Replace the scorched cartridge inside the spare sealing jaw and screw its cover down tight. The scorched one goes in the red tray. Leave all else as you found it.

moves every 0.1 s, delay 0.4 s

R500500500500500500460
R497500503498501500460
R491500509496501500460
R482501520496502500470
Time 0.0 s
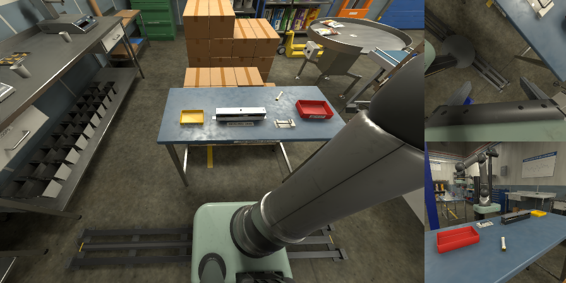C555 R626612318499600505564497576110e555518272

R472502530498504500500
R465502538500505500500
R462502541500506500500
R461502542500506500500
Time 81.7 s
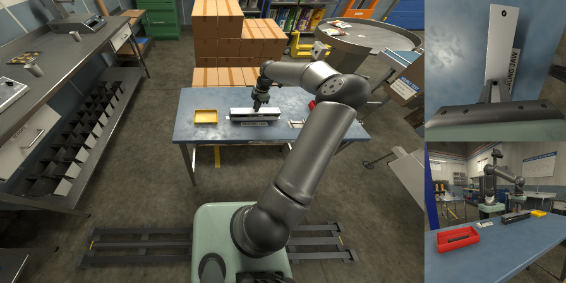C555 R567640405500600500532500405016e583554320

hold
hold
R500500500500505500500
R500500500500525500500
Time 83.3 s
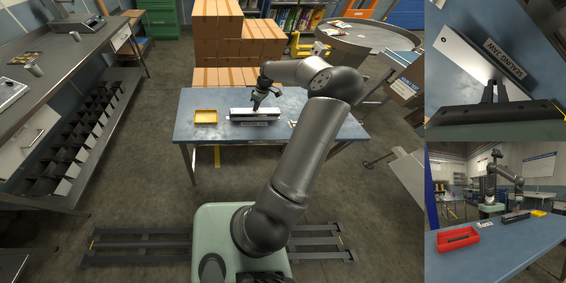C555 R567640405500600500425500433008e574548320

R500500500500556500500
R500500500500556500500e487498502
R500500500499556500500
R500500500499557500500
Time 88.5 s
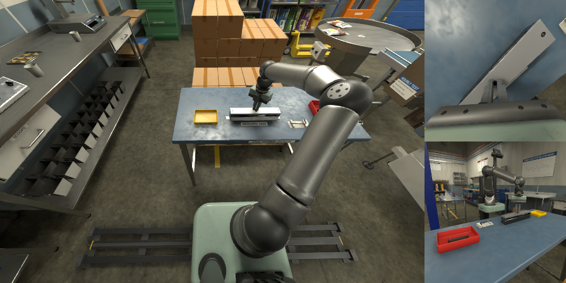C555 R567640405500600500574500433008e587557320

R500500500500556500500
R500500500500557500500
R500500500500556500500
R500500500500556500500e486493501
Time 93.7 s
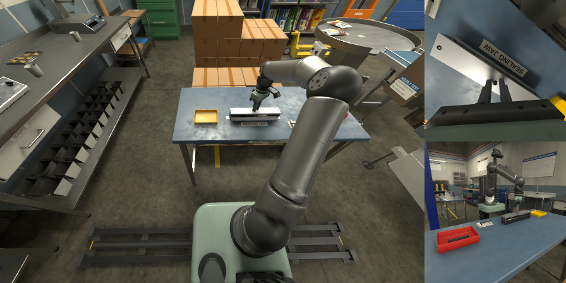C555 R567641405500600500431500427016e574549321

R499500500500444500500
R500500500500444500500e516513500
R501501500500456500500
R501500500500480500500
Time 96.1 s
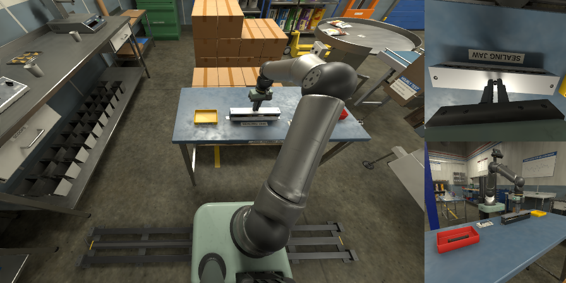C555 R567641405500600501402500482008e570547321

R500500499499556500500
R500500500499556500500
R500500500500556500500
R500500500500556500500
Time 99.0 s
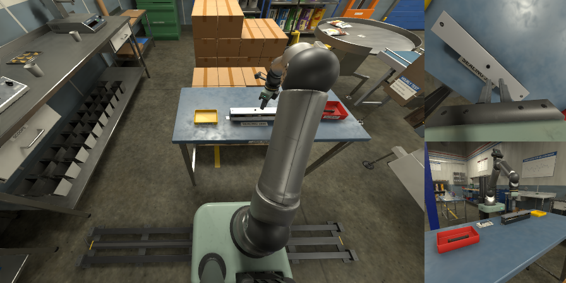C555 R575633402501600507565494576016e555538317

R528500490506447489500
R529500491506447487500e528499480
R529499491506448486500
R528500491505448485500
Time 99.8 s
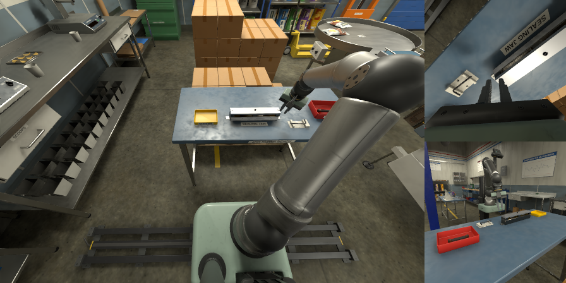C555 R603633393501596528412487546016e577535300

R527503491505450478500
R525508492505451478497
R517520495505454478500
R511530497505459478500
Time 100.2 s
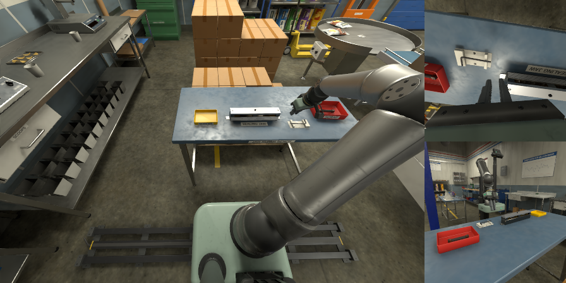C555 R615633389502593537406514470016e589537290

R504528500504469483500
R500521500503481489500
R500511500502491495500
R500504500
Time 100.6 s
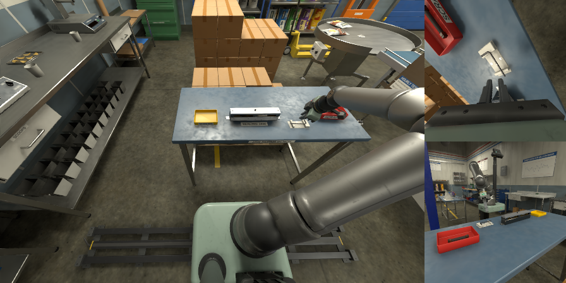C555 R625635386501589545452540422013e604544281

hold
hold
hold
hold
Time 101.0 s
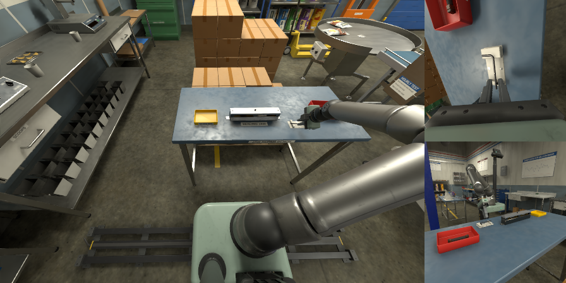C555 R627647385501586550497550414013e610551279

hold
R500502501
R501505503
R501509506
R501512507
R502511506
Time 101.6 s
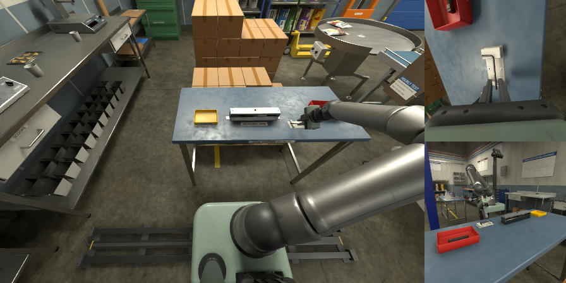C555 R627647385501586550497550414013e610551279

R501509505
R500506503
R500504502
hold
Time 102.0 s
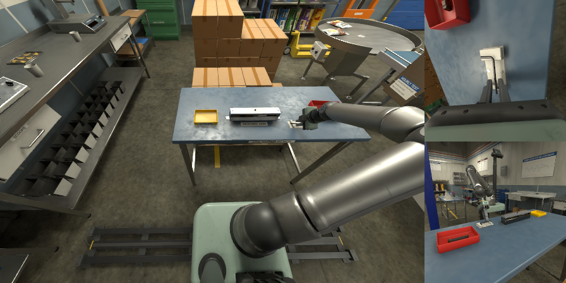C555 R627651388501587550497550414013e611553282

hold
R500499500500500500487
hold
hold
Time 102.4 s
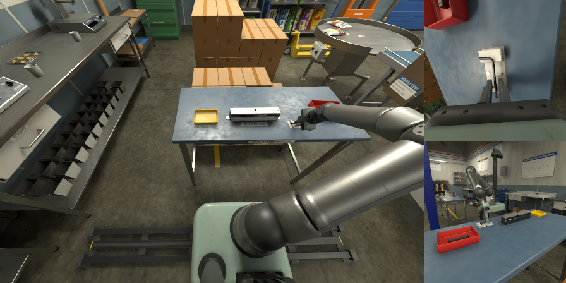C555 R627654389501586550497550414013e612555284

hold
hold
hold
R500496500
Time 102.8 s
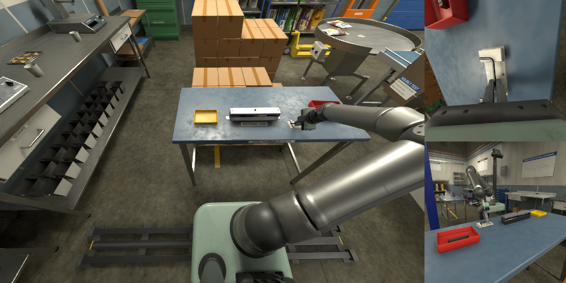C555 R627653389501587550497550414004e612555284

R500492500499501500500
R497485501497506500500
R492480504494512501500
R485477507488523502500
R479477509483534504500
R473475512482540508500e459491541
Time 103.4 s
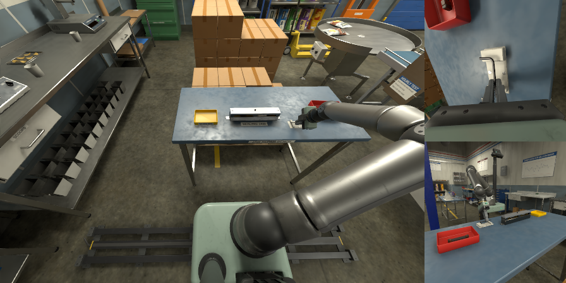C555 R627652389502587550497550413004e611554284

R471475512482543511500e472504539
R468476512484544514500e481512537
R464476514486543517500e488518533
R462479516488540522500e497524530
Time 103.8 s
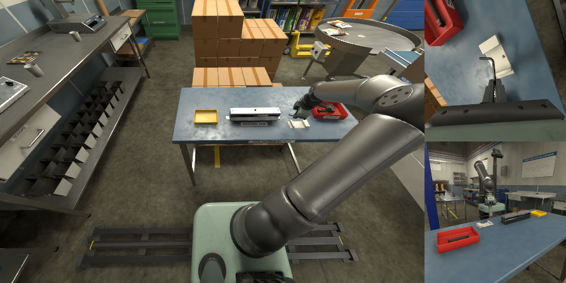C555 R620641393513595528457531415004e595544296

R458483520489535527500e505530527
R451491523491526534500
R446498526493519541500
R445501529496515545500
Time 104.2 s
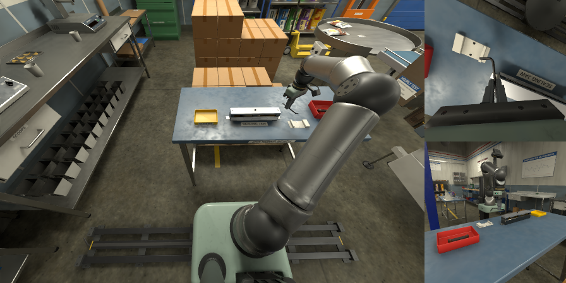C555 R605629399498600500409498458004e586548312

R448502528499512544500
R462505522501509534500
R476508515502507523500
R488509508502504512500
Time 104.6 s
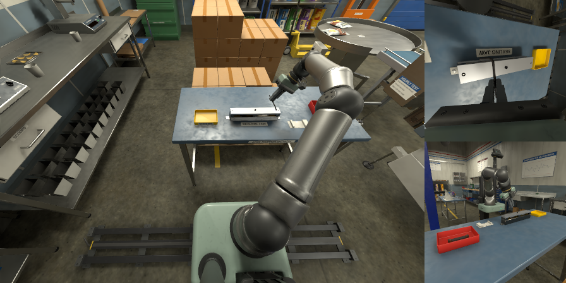C555 R586626408453588496412452493004e590564323

R496508502501501504500
R499505500
hold
hold
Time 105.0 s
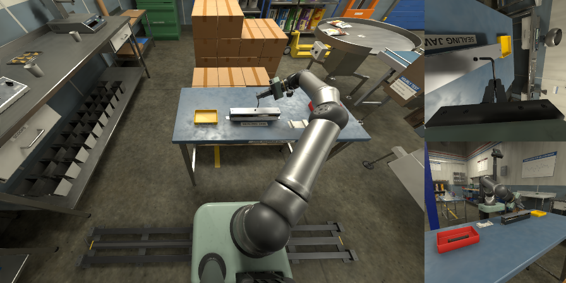C555 R567628418414551506449414504004e596581328

hold
hold
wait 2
R500501500
R501503501
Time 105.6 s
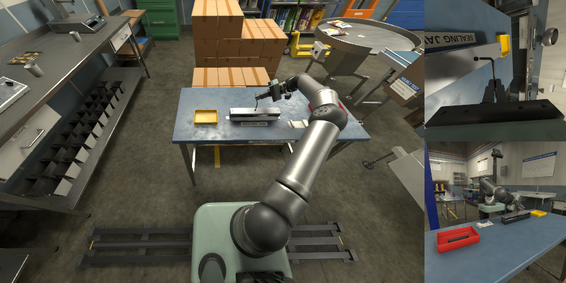C555 R567630418414550507450413504004e597583328

R501505501
R500505500
R499505500
R500505500500501500500
R502504500500504500500
R505503500500509500500
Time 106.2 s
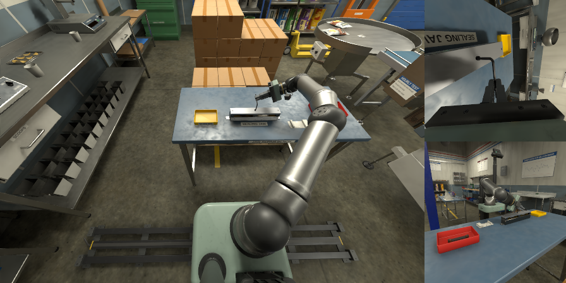C555 R567632419414550507450413503004e597584328

R508502499500515499500
R511502498500520499500
R512501497500523499500
R512502496500523499500
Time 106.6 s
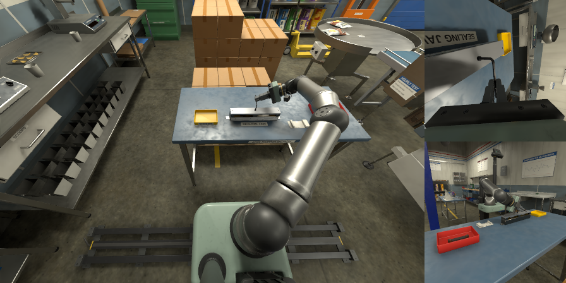C555 R567633419414549511451413506004e598584327

R511501495500523499500e511476467
R511501494500523499500
R511501493500523499500
R510501492499523499500
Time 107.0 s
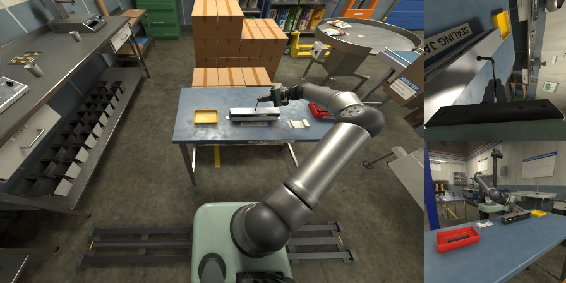C555 R571633418420549534455413520004e605572315

R509501491499523499500
R508502491500523499500
R507502490500522500500
R506502489499522500500
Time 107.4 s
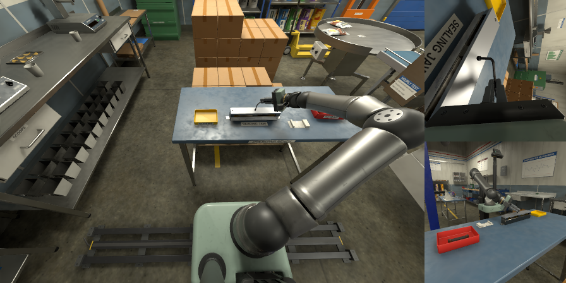C555 R576633416440549563466413536004e609562301

R505500488499523500500
R504501487500522500500
R503500488500517501500
R502500491499511501500
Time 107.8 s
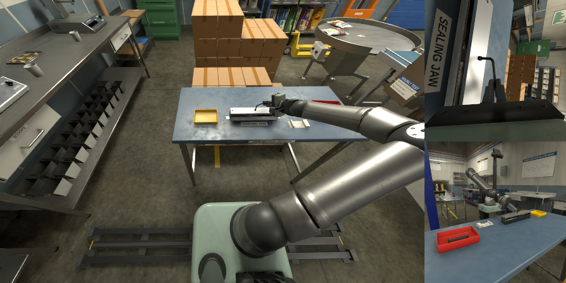C555 R579633412466550580481413546004e614560288

R501500494499505500500
hold
hold
R500500498
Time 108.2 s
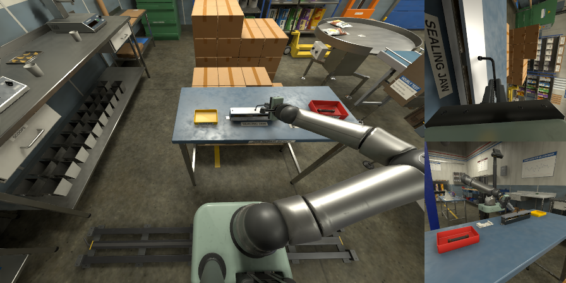C555 R581633407493549587495413549004e625575280

R500500500500498500500
R500500502500494500500
R500500504499491500500
R500499504500492500500
R499498504500494500500
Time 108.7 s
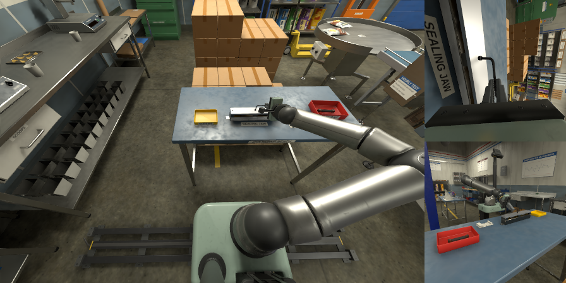C555 R581633407495550587497413550004e625576281

R499496505500492500500
R498494506500488499500
R496495510501481500500
R494496514501473501500
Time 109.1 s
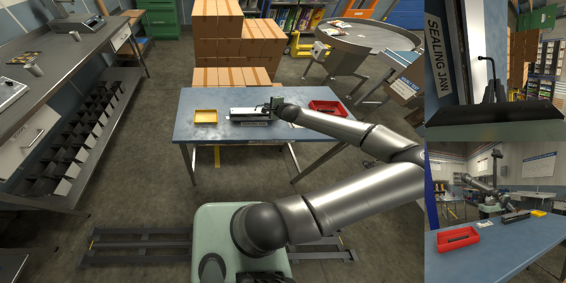C555 R581633408486550585492413549004e624572281

R491495516502469500500
R489495516502468500500
R488496514501467501500
R486496512501467501500
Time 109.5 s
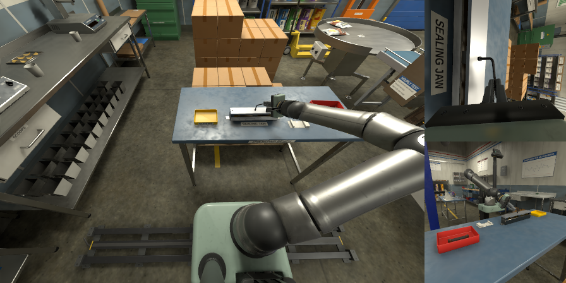C555 R579632411469551581482414548004e615560286

R487501506500471500500
R490502504500477499500
R494503501500486500500
R498505500500495500500
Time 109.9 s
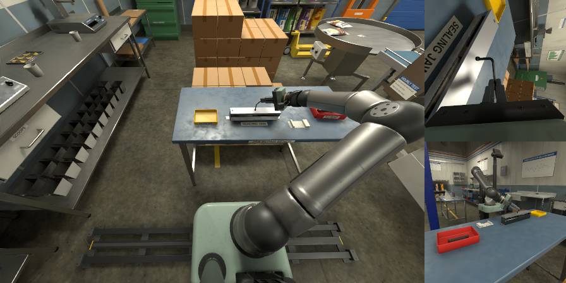C555 R575631416434550556462413532004e605560304

R500505500
R500506500500502499500
R504506499500508499500
R508505496501515498500
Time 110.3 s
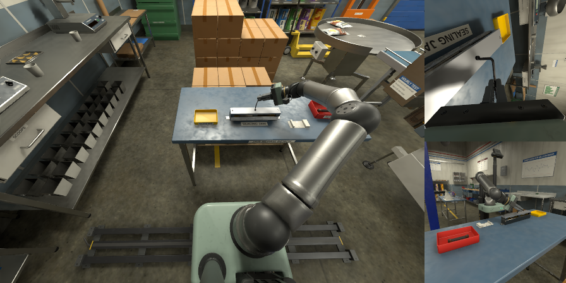C555 R570632418418550530453413517004e602571317

R511504495501520498500
R512504494500523498500e510477468
R512504493500524498500e509478467
R511503491500524498500
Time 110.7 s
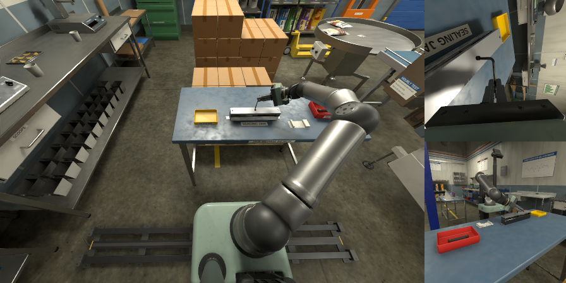C555 R571632419419549531455413519004e603571316

R510503491500524499500
R510503489500524499500
R508501489500524499500
R507502488499524499500
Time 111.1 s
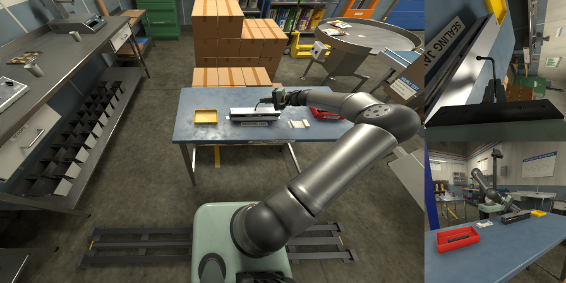C555 R575633416435549558464413533004e607561303

R506503486498523500500
R505503485498523501500
R503502487499519501500
R502501489499513500500
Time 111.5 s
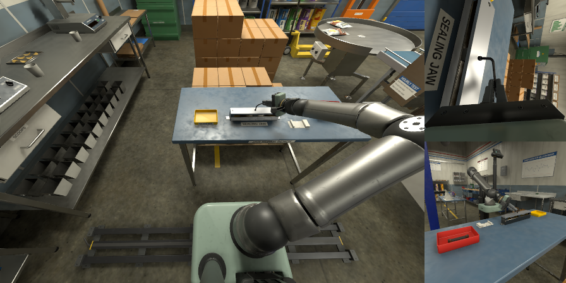C555 R579633413461549578477413544004e613559289

R501501492499507500500
hold
hold
R501501497
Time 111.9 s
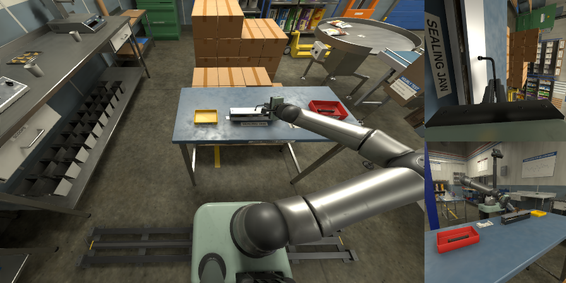C555 R581633408490549586494413549004e627580280

R500500499499499500500
R500500502499495500500
R500500504500492499500
R500499503500493499500
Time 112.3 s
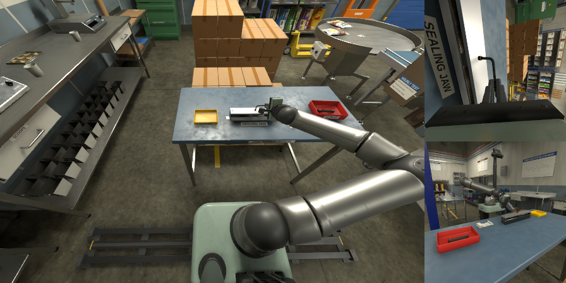C555 R581633407495549587497413549004e628581280

R500498503500494500500
R499496503500492500500
R498496505500489500500
R496497508500483500500
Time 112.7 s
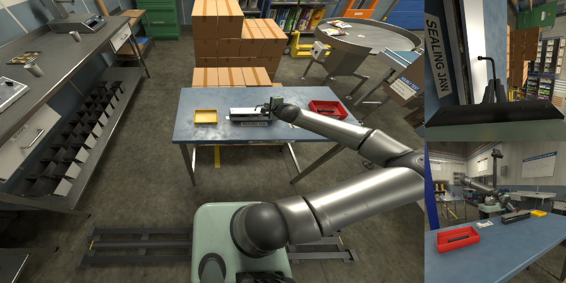C555 R581633408489550586494413549004e626578280

R495496512501478500500e455449531
R493496514501474499500e461471537
R491496514501470499500e477498539
R489496514501467500500e489517540
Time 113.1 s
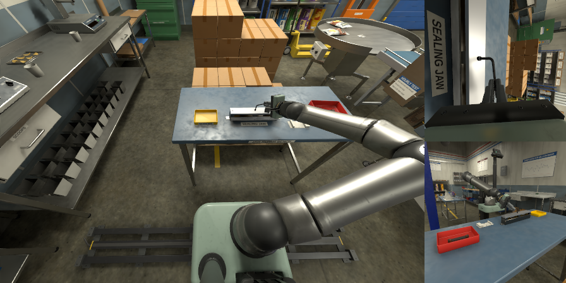C555 R580633410478550583487414549004e621568282

R487497513501467501500e494529542
R487500508501469501500e494533540
R488502504500474500500e494531534
R492503503500482500500e494524524
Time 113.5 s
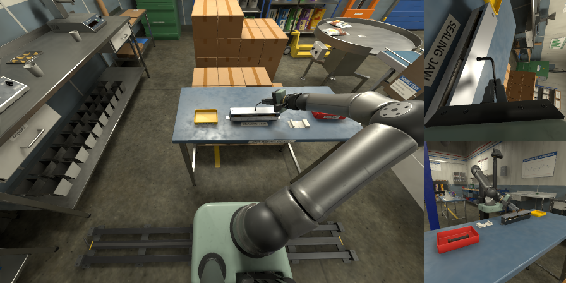C555 R576632415441551563465414537004e605555298

R496504501500492500500
R499505500
R500506500500501499500
R502507499500506499500
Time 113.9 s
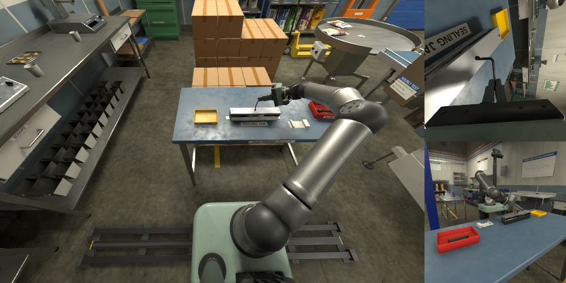C555 R571631418420550533454413519004e602568315

R506506497500513499500
R511505494500518498500
R512504493501522498500
R512504492501524498500
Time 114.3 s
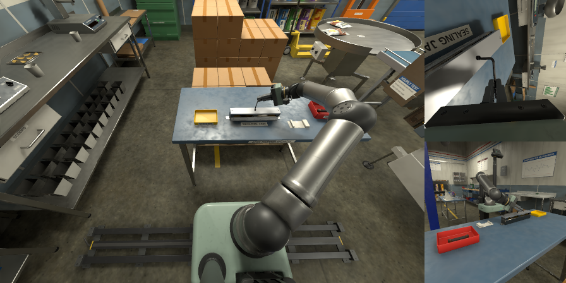C555 R571632419418549530454413518004e601571318

R511503492500524498500
R511503490499524499500
R510503489499524499500
R509502489499524499500
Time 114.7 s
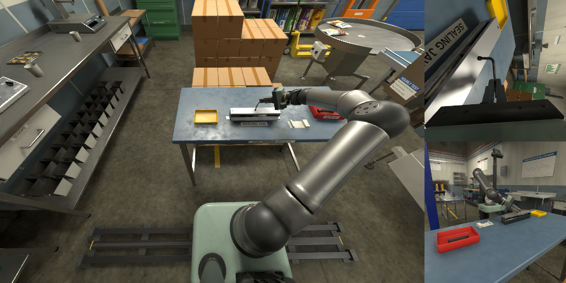C555 R575633417431549553462413530004e604563308

R507503488499524499500
R506504486499523500500e548552463
R505504484498522500500
R503502485499520500500
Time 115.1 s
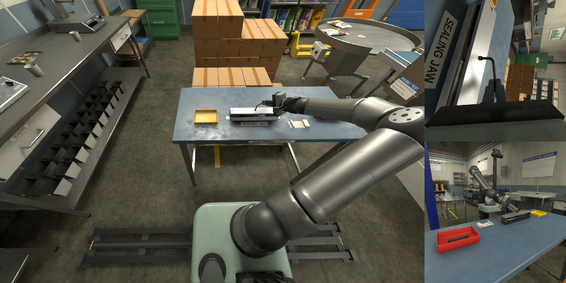C555 R578633413455549575475413542004e608556295

R502501487499516500500
R502501491499509500500
R501501494499503499500
R501501495499501499500
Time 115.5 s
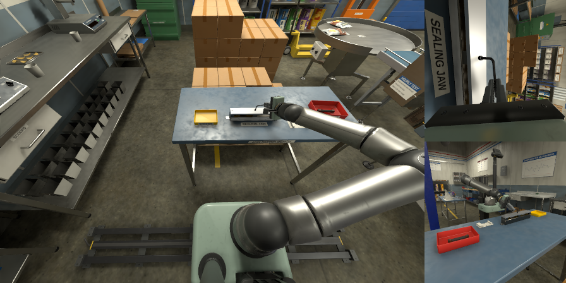C555 R580634409482550585490413548004e625576280

hold
hold
R501501494499503500500
R501501492499507500500
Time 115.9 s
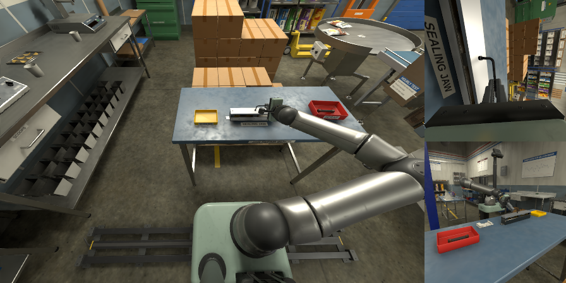C555 R581633406496549587498413549004e628583279

R500501490499512499500e500507506
R500501488499515499500
R499501487499517500500
R498501487499517500500
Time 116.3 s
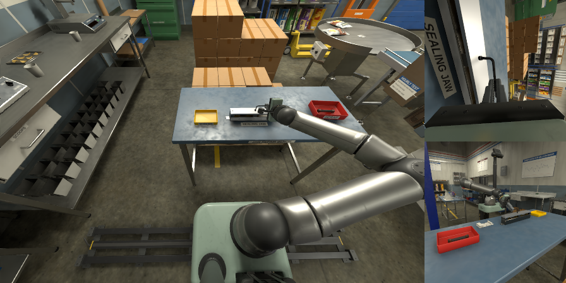C555 R581634406499549587500413549004e628584280

R497501487499517500500e492497520
R496501487499517500500e491497522
R496501488498513500500e491495518
R497501490498509500500e493496513
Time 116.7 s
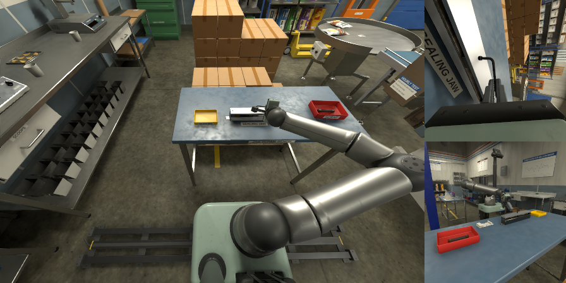C555 R581633403517549585510413548004e628586284

R497501492499505500500
hold
hold
R499501496
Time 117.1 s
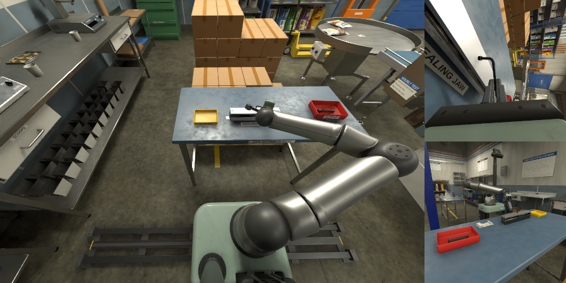C555 R580633399538549578522413544004e624585293

R500500499499499500500
R501500502499495500500
R502499504499492500500
R501498503500492500500
R501497503500494500500
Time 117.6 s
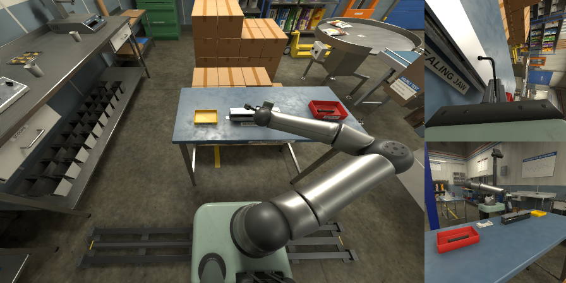C555 R580633399540549577523413543004e623586296

R501496503500492499500
R501496505500488500500
R501498510500479500500e509503476
R500500515499471500500e508499474
